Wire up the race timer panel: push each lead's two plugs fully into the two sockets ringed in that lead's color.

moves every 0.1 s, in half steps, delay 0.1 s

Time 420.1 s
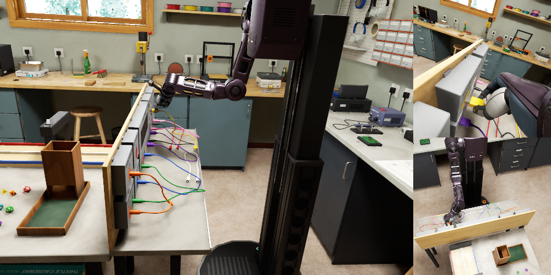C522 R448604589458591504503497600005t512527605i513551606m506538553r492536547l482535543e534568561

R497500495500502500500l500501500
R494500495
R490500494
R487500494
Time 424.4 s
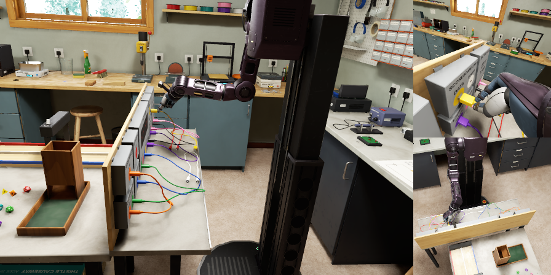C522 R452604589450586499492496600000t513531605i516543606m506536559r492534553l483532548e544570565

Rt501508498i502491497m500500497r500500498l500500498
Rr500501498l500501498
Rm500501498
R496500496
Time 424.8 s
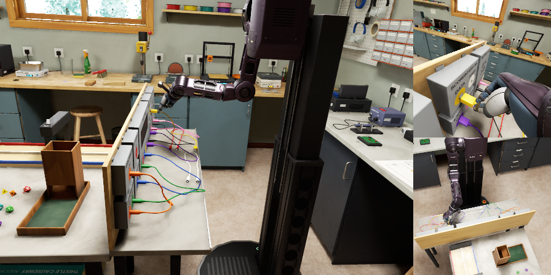C522 R452604589450586499492496600000t512530605i515543606m506536555r492534550l482533545e544570565

R490500494r499501499l500501499
R483500493t501510497i500491496
R478500491
R474500490
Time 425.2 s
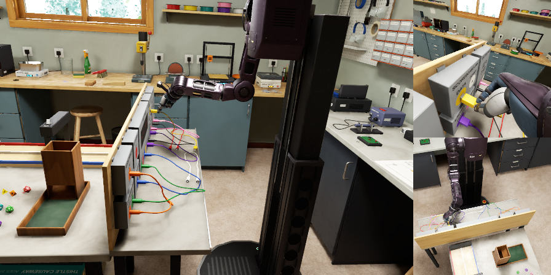C522 R451604589450587499492496600000t511530605i514543606m506537555r491535549l482534544e543569565

R471500488i502489496m500500501l500500501
R470502489t504510497i502487496
Rt504511497i503486495
Rt503507498i502488496r500500501
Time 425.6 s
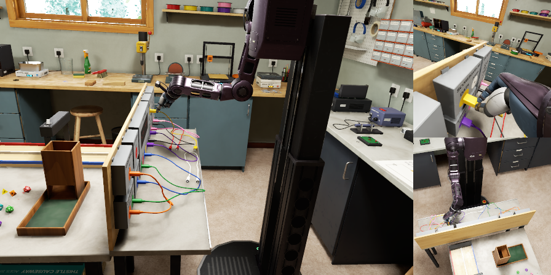C522 R449604589450587500493496600000t510532604i514544606m506537555r491535549l482534545e540569564

Rm500500501
R481504491t502508497
R490504494
R496504496
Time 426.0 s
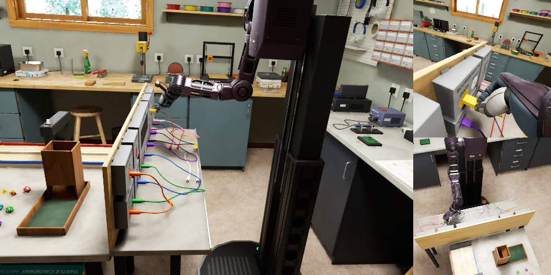C522 R449604589450587500493496600000t510532604i514544606m506537556r491535550l482534545e540569564

R498504496
R498504496
hold
hold
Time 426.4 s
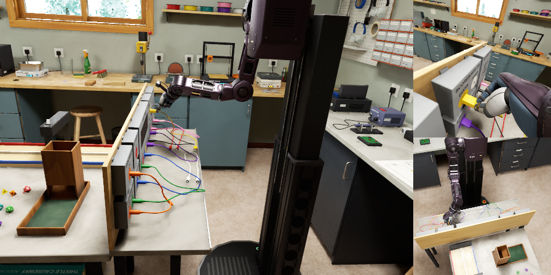C522 R450604589450586499492496600000t511531604i514543606m506537556r491535550l482534545e542569564

hold
R500500497t502507498i501492497m500500501r500500501l500500501
R503498497t502500499i500500499m500499503r500499502
R504496498t501493500i499510500m500500505r500499504l501498503
R504490498t500491500i498517501m499500505r500500503l501498503
R510476498t500491500i499516499r500500503l501499503
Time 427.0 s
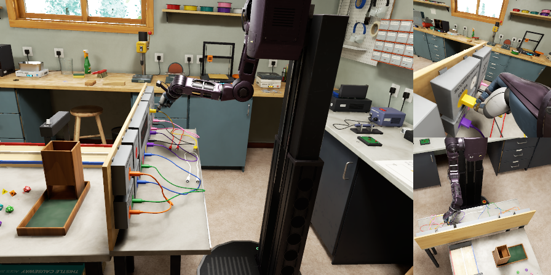C522 R450603589450586499492496600000t513530604i514544606m506536559r491534552l482534547e543569565

R520462496499496501500t500495500i499508499
R542462495495486506500e555500522
R561472495492476512500i500499500l500500501e589496544
R569486497494468510500e598484579
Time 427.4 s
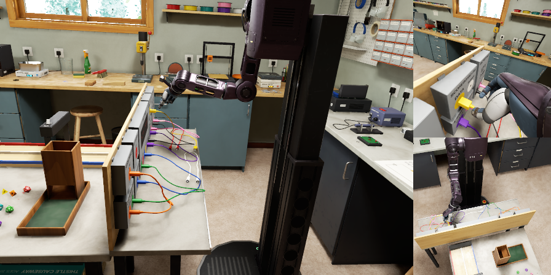C522 R454597589449586496488498599013t512522604i513558605m505537562r491534555l482533549e548570566

R568496502496462504500e595472592
R564502503499460501500e587466583
R560504505500460500500e581460572
R558504504500460500500
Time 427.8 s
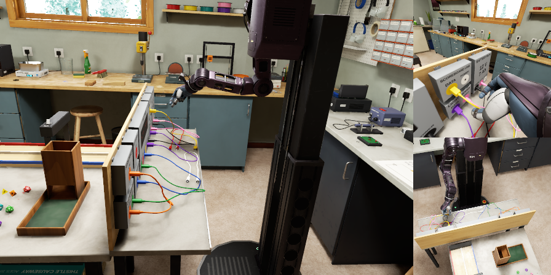C522 R468596589448583480465500594013t512521604i513557605m505537562r491534555l482533550e567565581

R560504505500462500500
R560504505500462500500
R558504506500460500500
R554504505500462500500
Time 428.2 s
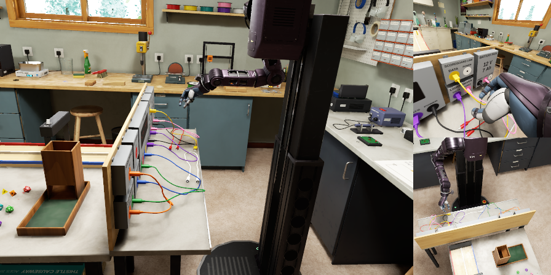C522 R479596589454583469444500583013t512521604i513557605m505537562r491534555l482533550e581555596

R553506504499464499500
R541504502499472499500
R527502500500480500500
R511500499
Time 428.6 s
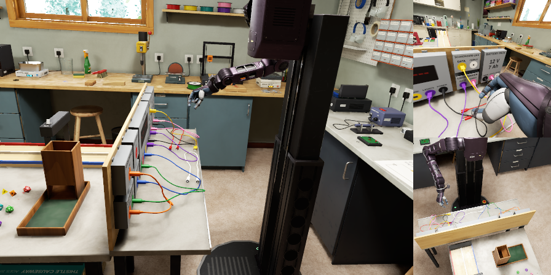C522 R491597590464583457423500564013t512521604i513557605m505537562r491534555l482533550e587541609

hold
hold
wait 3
R497502497
hold
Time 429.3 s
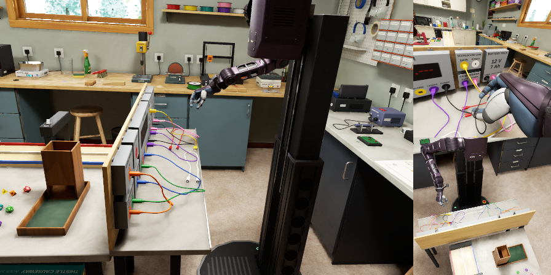C522 R493597590466583456421500561013t512521604i513557605m505537562r491534555l482533550e588539611

hold
hold
R497504497
R497514497e496512507
R499532499e496528507
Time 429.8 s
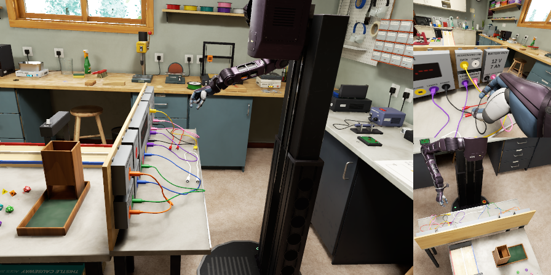C522 R492598590466583456421500561013t512521604i513557605m505537562r491534555l482533550e587539610

R499548499e497542503
R499554499e497548497
R499548499e499546499
R500546497e500544500
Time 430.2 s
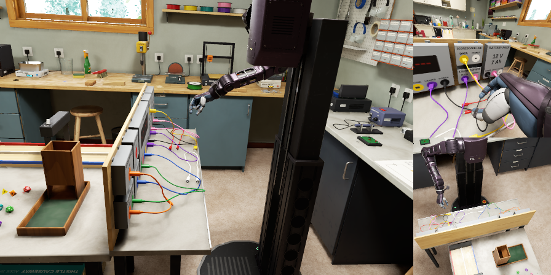C522 R492606590466583456421500561013t512521604i513557605m505537562r491534555l482533550e587547611

R500542497e499542501
R497544497e499544501
R497542497e499544501
R499534499e500538506
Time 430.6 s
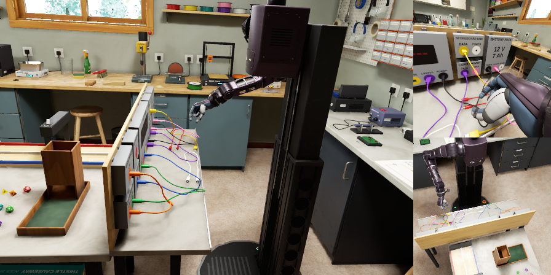C522 R492615590466583456421500561013t512521604i513557605m505537562r491534555l482533550e587556611

R500520497e502526507
Re500510506
hold
R499500499
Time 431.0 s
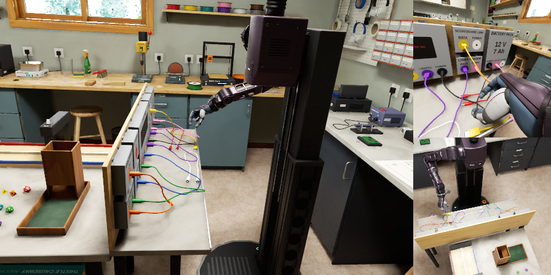C522 R492620590466583456421500561013t512521604i513557605m505537562r491534555l482533550e587561612

hold
hold
hold
R498500496 B500499500
R499500492 B500498500
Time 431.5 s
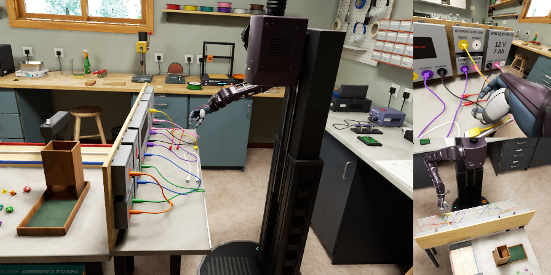C522 R492620590466583456421500561013t512521604i513557605m505537562r491534555l482533550e587561612

R499500489 B500496500
R499500489 B500495500
R499500486 B500493500
R500500482 B500492500
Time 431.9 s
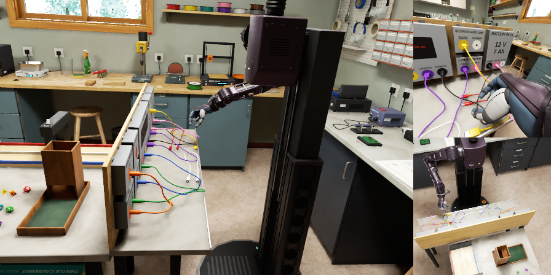C522 R492620590466583456421500561013t512521604i513557605m505537562r491534555l482533550e587562612

R501500477 B500491500
R500502476 B500490500
R500500473 B500489500
R501500472 B500488500
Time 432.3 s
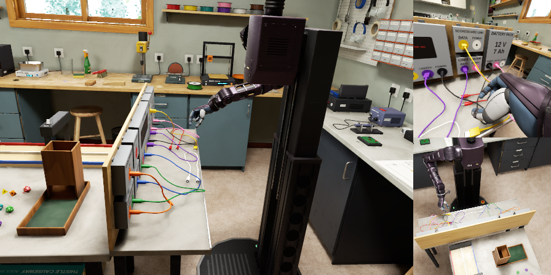C522 R492620590466583456421500561013t512521604i513557605m505537562r491534555l482533550e588564613

R502500470 B500487500
R502502467 B500485500
R501500466 B500485500
R501500466 B500484500
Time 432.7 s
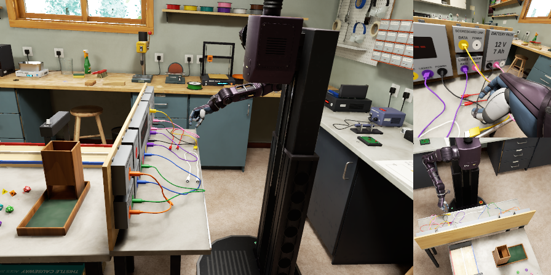C522 R492620590466583456421499561013t512521604i513557605m505537562r491534555l482533550e588567614

R501500463 B501484500
R502500462 B501484500
R502500462 B500484500
R500500460 B500483500
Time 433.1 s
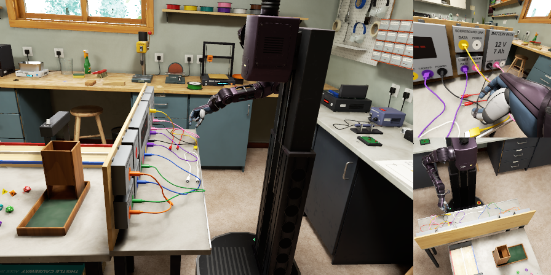C522 R492620590466583456421500561013t512521604i513557605m505537562r491534555l482533550e589570615

R502500462 B500483500
R502500462 B500483500
R502500462 B500483500
R501500463 B500483500
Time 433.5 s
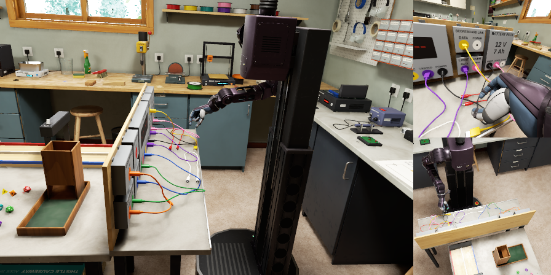C522 R492620590466583456421500561013t512521604i513557605m505537562r491534555l482533550e589573616

R501500463 B500484500
R502500464 B500484500
R502500464e502508480 B500485500
R502500467e500508482 B500485500
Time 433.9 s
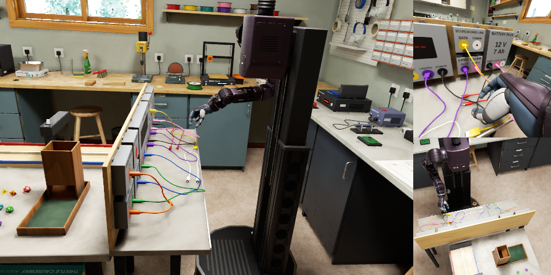C522 R492620590466583456421500561013t512521604i513557605m505537562r491534555l482533550e590575616

R501500472e502506480 B500487500
R501500472 B500488500
R500502473 B500489500
R500502473 B501489500
